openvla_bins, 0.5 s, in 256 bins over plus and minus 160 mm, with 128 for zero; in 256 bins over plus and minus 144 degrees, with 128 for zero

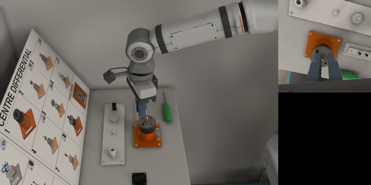R 5 52 986, 1 76 65, -36 -61 71, 12. Base. Camera 794, -2 -76 -65

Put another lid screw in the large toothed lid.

133 101 195 128 131 130 27 128 128 128
